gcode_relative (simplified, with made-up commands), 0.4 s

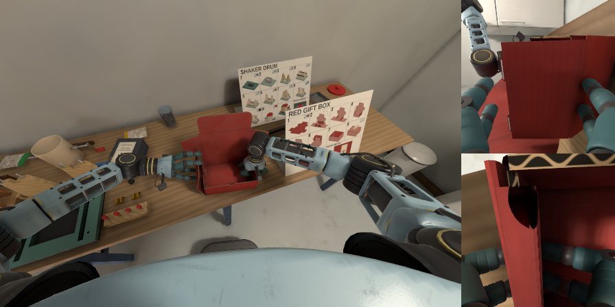R 435 -131 5, -1 0 -100, -3 100 0, 5, tips 19 -13 107, 19 8 105, -19 9 105, -19 -11 105. L 417 102 133, 7 -95 -30, -2 30 -95, 105, tips 18 60 131, 19 -61 131, -19 -60 131, -19 60 131. Base. Head -5 56. Camera 120 -5 650, 56 -5 -83, -9 -100 0

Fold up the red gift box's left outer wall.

T1 G91 G1 X0.0 Y0.0 Z0.0 A0.0 B0.0 C0.0 S0.0
T2 G91 G1 X0.2 Y-7.3 Z-5.1 A-2.0 B-0.2 C0.4 S102.8
T2 M100 (ring) 0.0 -1.0 -0.1
